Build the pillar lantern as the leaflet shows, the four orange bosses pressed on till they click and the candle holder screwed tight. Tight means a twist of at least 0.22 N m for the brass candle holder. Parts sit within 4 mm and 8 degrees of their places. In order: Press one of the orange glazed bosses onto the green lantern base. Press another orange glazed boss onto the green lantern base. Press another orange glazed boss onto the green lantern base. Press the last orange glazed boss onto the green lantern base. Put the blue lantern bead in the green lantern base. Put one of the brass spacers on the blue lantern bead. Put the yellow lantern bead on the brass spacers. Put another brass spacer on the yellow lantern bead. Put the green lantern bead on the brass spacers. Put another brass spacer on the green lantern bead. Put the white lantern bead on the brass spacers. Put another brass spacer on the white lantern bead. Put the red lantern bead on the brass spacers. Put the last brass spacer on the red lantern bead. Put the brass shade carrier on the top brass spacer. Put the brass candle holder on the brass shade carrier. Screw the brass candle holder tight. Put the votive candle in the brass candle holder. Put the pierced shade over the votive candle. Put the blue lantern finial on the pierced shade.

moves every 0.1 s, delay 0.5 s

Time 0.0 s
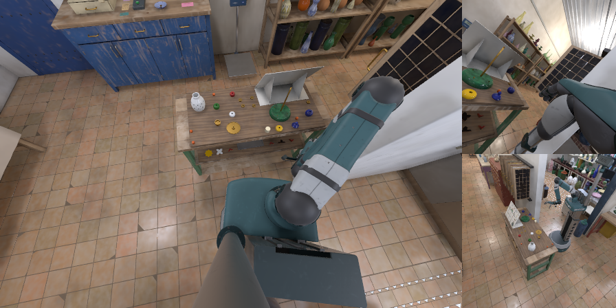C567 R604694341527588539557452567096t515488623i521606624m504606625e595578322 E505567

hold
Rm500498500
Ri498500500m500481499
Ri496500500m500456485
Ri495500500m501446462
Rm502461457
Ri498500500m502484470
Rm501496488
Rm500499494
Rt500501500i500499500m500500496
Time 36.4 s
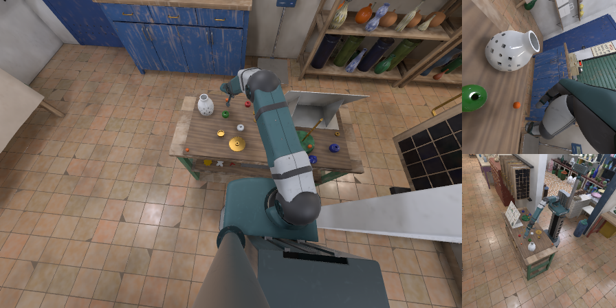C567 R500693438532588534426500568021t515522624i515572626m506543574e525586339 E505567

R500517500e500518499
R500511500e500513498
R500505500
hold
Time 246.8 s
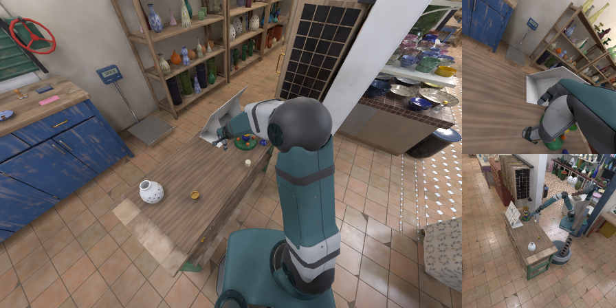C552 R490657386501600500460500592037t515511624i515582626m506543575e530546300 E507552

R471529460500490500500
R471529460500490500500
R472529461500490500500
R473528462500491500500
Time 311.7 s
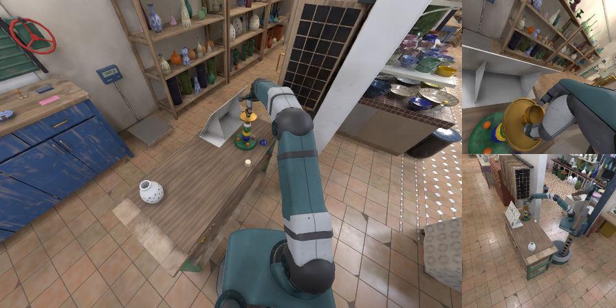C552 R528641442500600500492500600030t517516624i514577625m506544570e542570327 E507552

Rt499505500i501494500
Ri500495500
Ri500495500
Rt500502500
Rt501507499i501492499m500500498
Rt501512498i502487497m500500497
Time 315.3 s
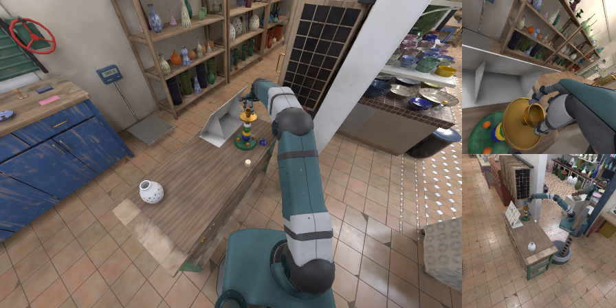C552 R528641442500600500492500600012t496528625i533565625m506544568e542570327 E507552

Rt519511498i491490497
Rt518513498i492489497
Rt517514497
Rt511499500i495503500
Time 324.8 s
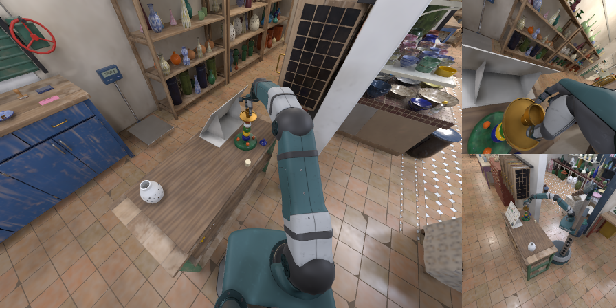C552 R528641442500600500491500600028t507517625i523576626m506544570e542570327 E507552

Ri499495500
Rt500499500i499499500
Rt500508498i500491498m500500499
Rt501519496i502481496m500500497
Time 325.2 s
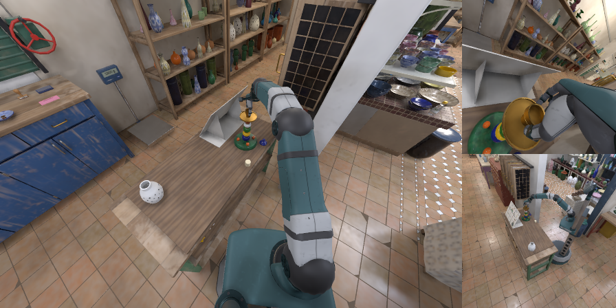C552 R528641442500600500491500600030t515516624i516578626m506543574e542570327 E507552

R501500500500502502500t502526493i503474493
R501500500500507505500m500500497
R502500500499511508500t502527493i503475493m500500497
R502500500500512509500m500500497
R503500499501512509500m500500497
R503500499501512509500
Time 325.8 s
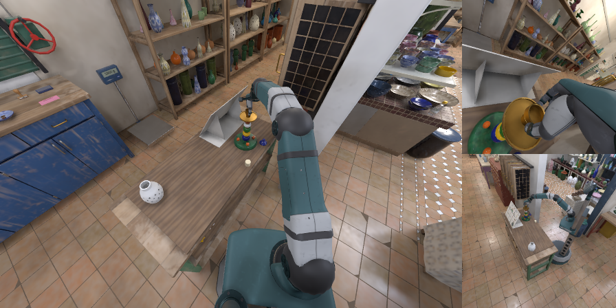C552 R528641442500600500491500600023t515520624i515573625m506543573e542570327 E507552

R503500499501511509500t508526493m500500497
R504500499501511508500
R504500499501509507500t511526493i503474492m500500497
R503500499501505504500
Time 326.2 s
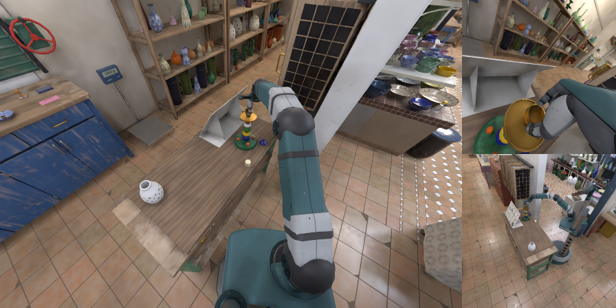C552 R528641442490600501505500600022t512521624i515572625m506543569e542570326 E507552

hold
Rt513525493m500501499
hold
Rt507514498i500485497
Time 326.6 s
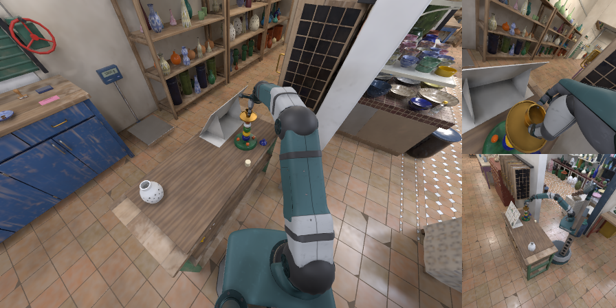C552 R528641442477597505523500597021t508522623i516573625m506544566e543567325 E507552

R502500500t500501500i500499500m500499501
Rt499498500i500502500
Rt500496500i500504500
Rt502494500i500505500m500500502
Rt504495500i499504499m500500506
Rt505497501i499501500m500500506
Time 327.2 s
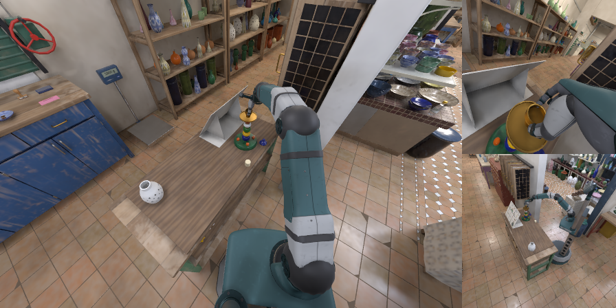C552 R528641442475597507525500597022t509522624i517573626m506544563e543567324 E507552

Rm500500506
Rt503500500i499499500m500500504
Rm500500503
hold
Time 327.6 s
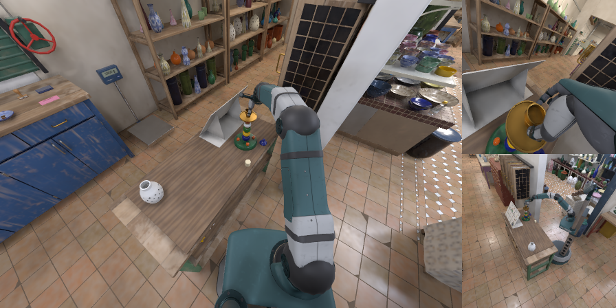C552 R529641442475597507526500597029t509517624i517578626m506543566e543567325 E507552

hold
R500500500499497497500t500499500i500501500
R499500501499493494500
R499500501499491493500
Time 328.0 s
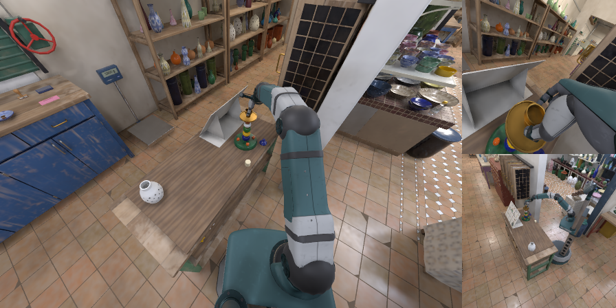C552 R529641442475597507526500597031t515515624i515578625m506543574e543567325 E507552

R499499500499491493500
R499499500499491493500
R499499501499491493500
R498500500499491493500
R498500500500491493500
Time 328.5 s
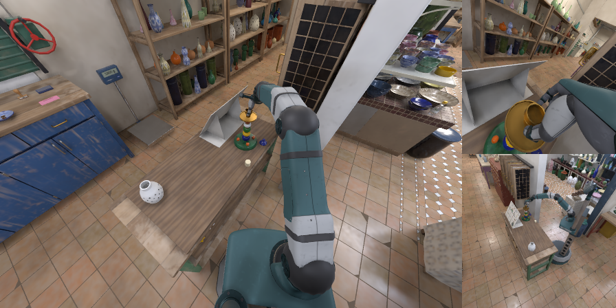C552 R529641442479598505521500598031t515515624i515579625m506543574e543568325 E507552

R499500500500491493500
R499500500500491494500
R499500500500494496500
hold
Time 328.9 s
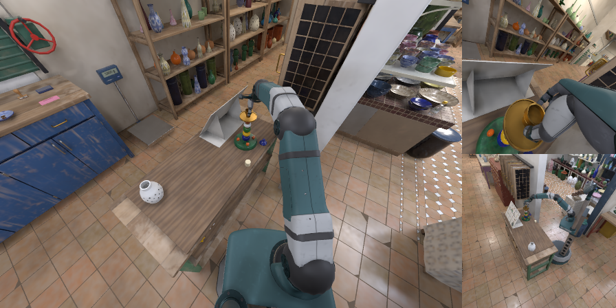C552 R529641442489599501507500600032t515515624i515579625m506543574e543569326 E507552

hold
Rt500505500i500495500
hold
Rt500505500i500495500
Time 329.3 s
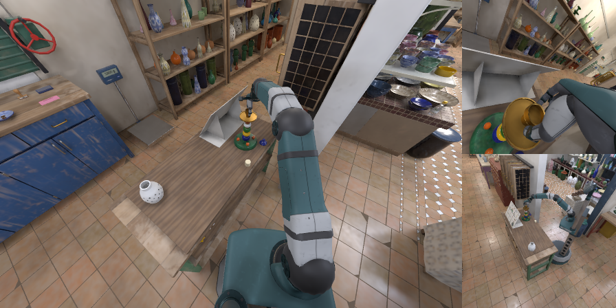C552 R528641442500600500492500600032t515515624i515579625m506543574e542571327 E507552

Rt500504500i500498500
Rt501500500
Rt501503500i501495499m500500499
Rt501507499i501491498m500500497
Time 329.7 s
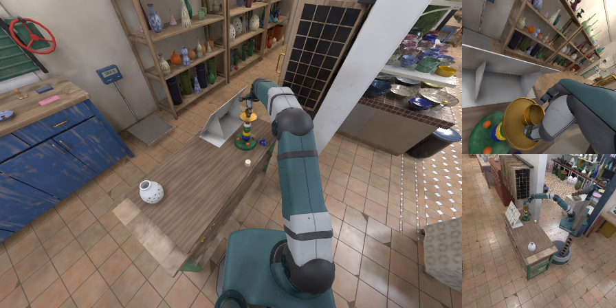C552 R528641442500600500491500600028t515517624i515576625m506543574e542571327 E507552

Rt500510498i501489498
Rm500500497
Rt500510499m500500497
Ri501489499m500500497
Rm500500497
hold
Ri501489498m500500497
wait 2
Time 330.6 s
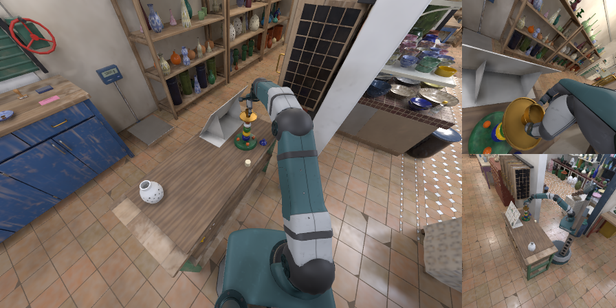C552 R528641442500600500492500600023t515520624i515573625m506543570e542571327 E507552

Rm500501498
hold
hold
hold
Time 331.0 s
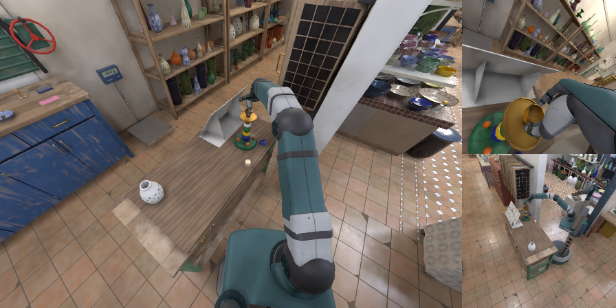C552 R528641442500600500492500600023t515520624i515573626m506543566e542571327 E507552

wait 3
Rt501505499i501495499m500500501
Rt500496500i500504500m500500502
Rt498495500i502504500m500500503
Rt491497500i508502500m500500503
Rt484503500i515497500
Rt482508500i518493500m500500502
Rt487509500i512492500
Rt497510500i504491499m500500502
Rt505512500i495489498
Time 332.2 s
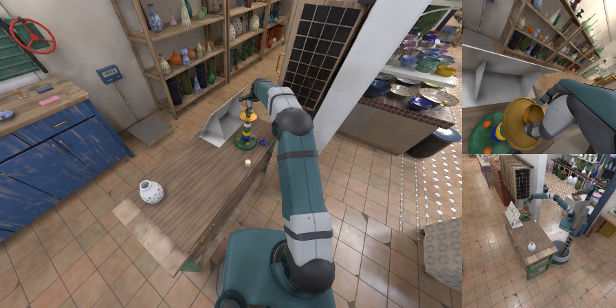C552 R528641442500600500491500600029t514517624i516577626m506544566e542571327 E507552

Rt509513500i493488498
Rt511509500i494491498
Ri494492498
Rt512507500i493493498m500500501
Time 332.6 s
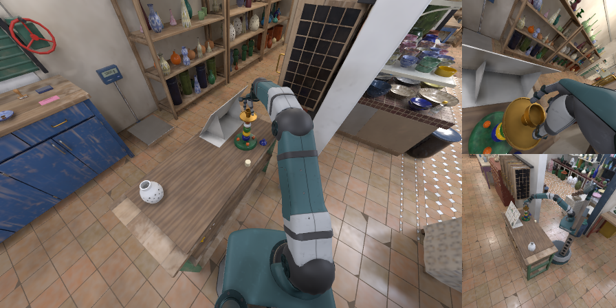C552 R528641442500600500491500600021t495522625i535571626m506544568e542571327 E507552

Rt514507500i491493498
Rt516507499i490494498
Rt519507499i490494498
Rt517510498i491493498
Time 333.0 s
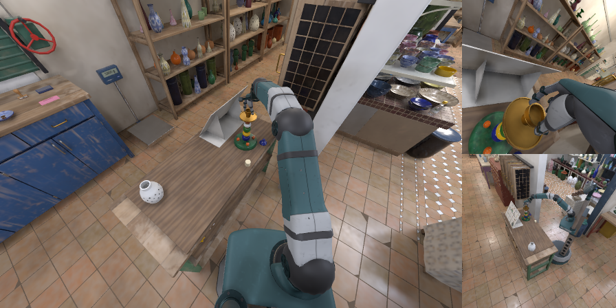C552 R528641442500600500491500600013t496527625i533565625m506544569e542571327 E507552

Rt515511498i491492498
Rt509511497
R507501501t502507498i497494499
R507501500500501500500t499497500i498504500
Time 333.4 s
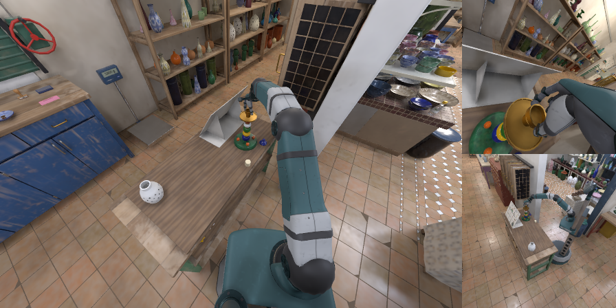C552 R527641442500600500491500600018t500523625i527567626m506544570e542571327 E507552

Rt499489501i498511501
Rt499489501i498511501
R503500500t497494500
hold
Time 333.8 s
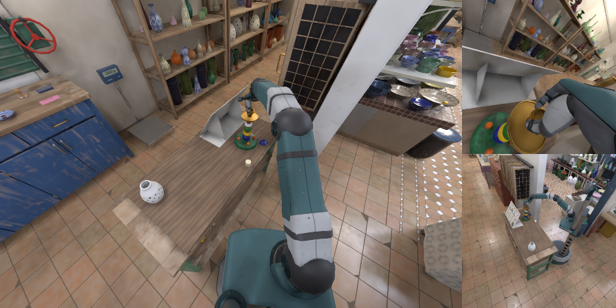C552 R527641442500600500491500600013t519527624i516566625m506544570e542571327 E507552

Rt498499500i501500499
R500501500t499500500i501500500
Rm500500501
Rt499500500i501500500m500499504
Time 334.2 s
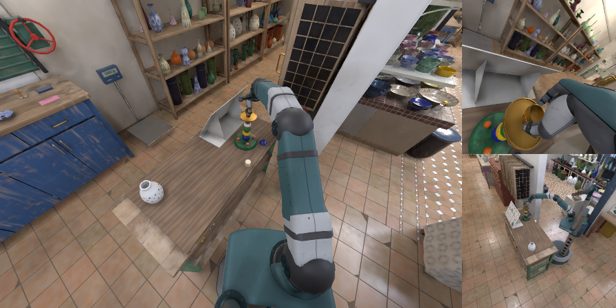C552 R528641442500600500492500600029t518517625i514577626m506544570e542570327 E507552

hold
R501499500t499505500i500493499
Ri500494500
Ri499500500
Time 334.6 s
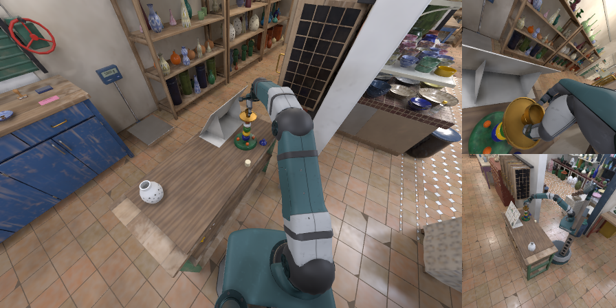C552 R528641442500600500492500600031t516516624i515578626m506544570e542571327 E507552

Rt500504500i500501500
Rt500502500i501494499
R500500500t500507499i501488498m500500498
Rt501511498i502484497m500500497
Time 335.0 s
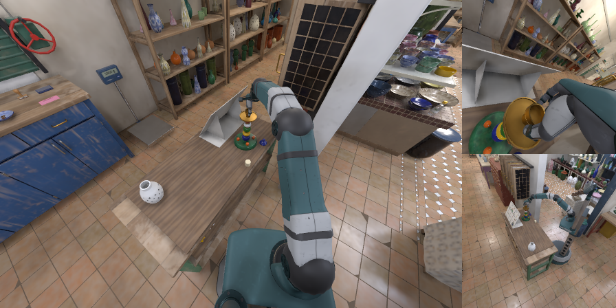C552 R528641442500600500492500600027t516518624i515576626m506543574e542571327 E507552

Rt501512497m500500497
Ri502485497m500500497
Rm500500497
Rt500512498m500500497
Rm500500497
hold
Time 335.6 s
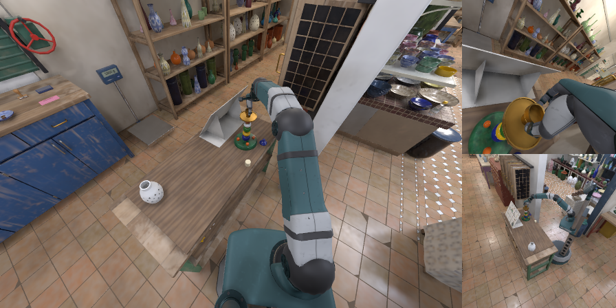C552 R528641442500600500492500600023t516521624i515574625m506543572e542571327 E507552

Rm500500497
hold
hold
Rm500501498
hold
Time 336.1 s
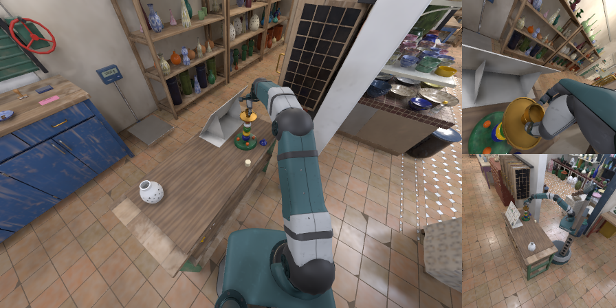C552 R528641442500600500492500600023t516521624i515574625m506543567e542571327 E507552

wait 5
Rt501512498i501488498m500500501
Rt500499500i500501500m500500502
Rt500495500i501505500m500500503
Rt494496500i506504500
Rt486500500i513499500m500500502
Rt481506500i517494500m500500502
Rt484508500i515492500
Rt494510500i507491500m500500502
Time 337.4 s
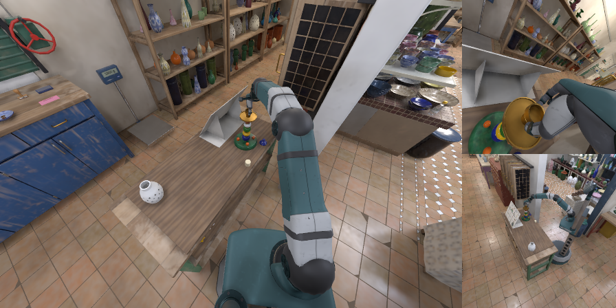C552 R528641442500600500492500600025t516520624i515576625m506544564e542571327 E507552

Rt504513500i498488499
Rt510515499i492485497
Rt512511500
Rt512509500i493490497
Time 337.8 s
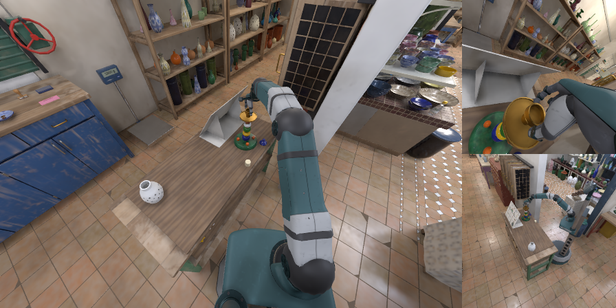C552 R528641442500600500492500600026t502519625i529576626m506544567e542571327 E507552

Rt513509499i492491497m500500501
Rt515509499i491491497
Rt517509498i490491497
Rt519510498i490491497
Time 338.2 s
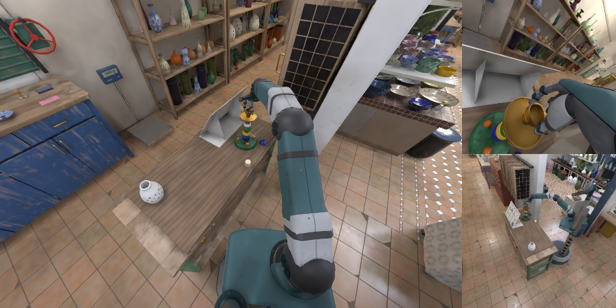C552 R528641442500600500492500600011t497529624i534566625m506544569e542571327 E507552

Rt520512498i490491497
Rt516514497i491490497
Rt512514496i493490497
R507500501t503496500i494506500
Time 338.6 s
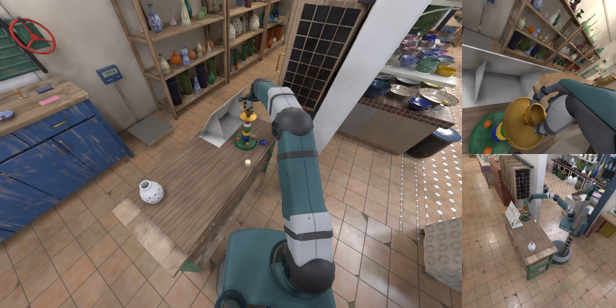C552 R528641442500600500491500600014t497527623i530567625m506544570e542571327 E507552

Rt498490501i496510501
Rt498488501i497511501
Rt495494500i502504500
R500500499t488498500i510501500
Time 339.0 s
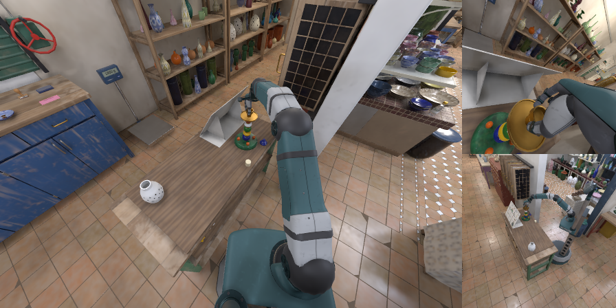C552 R527641442500600500491500600013t518528624i518567625m506544570e542570327 E507552

Rt481504500i518496500
Rt480508500i519492500
Rt488510500i512491500
Rt499512500i502489499
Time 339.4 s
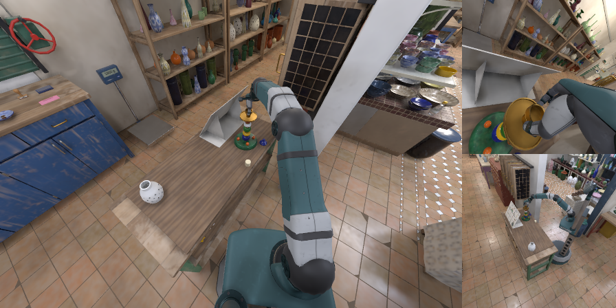C552 R528641442500600500491500600026t519520624i514577626m506544570e542571327 E507552

Rt508515499i494486497
Rt510515499i492486497
Rt512509500i493490498
R500500500i492490497
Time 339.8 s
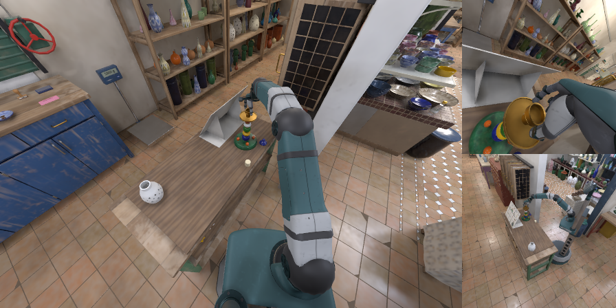C552 R528641442500600500492500600024t500520625i532574626m506544570e542570327 E507552

Rt513509499i491491497
Rt515509499i491491497
Rt517509498i491491497
Rt519510498i491491497
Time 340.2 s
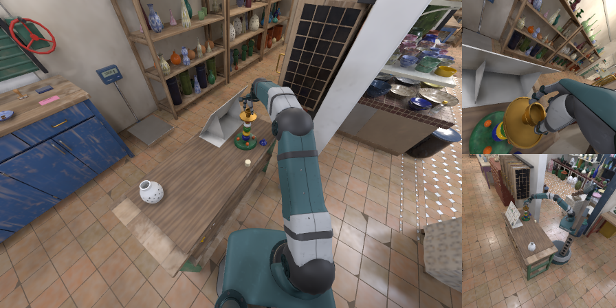C552 R528641442500600500492500600011t497529624i534566625m506544570e542570327 E507552

Rt515512497i492491497
Rt513513497i492490497
R507500501t508512497
Rt501507498i497494498
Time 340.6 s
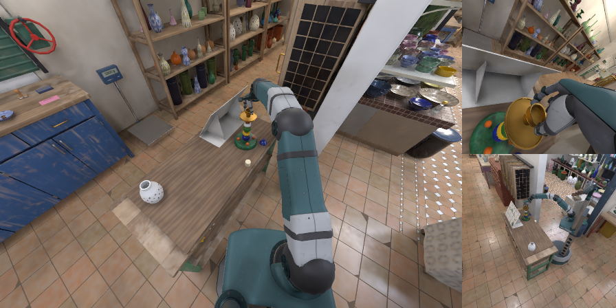C552 R528641442500600500491500600015t500526624i529568625m506544570e542570327 E507552

Rt497495500i499504500
Rt495488501i499511501
Ri499511501
R503500500t498494500
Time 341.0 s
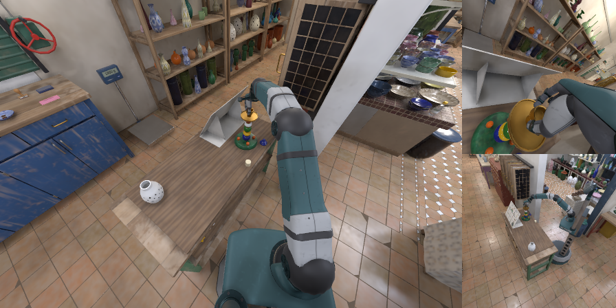C552 R527641442500600500491500600014t516527624i520568625m506544570e542570327 E507552

Rt501497500i499501500
Ri498500500
R500500500t499500500i501500500
R500500500t499500500i500499500m500500502
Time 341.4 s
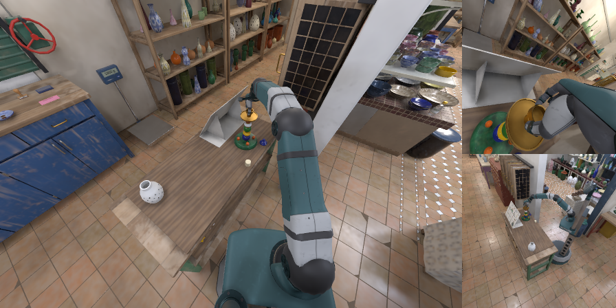C552 R528641442500600500491500600027t514519624i518578625m506544570e542570327 E507552

Rt500499500i498499500m500499505
R501500500t501499500i498499500
Rt501497500i499502500
R501500501
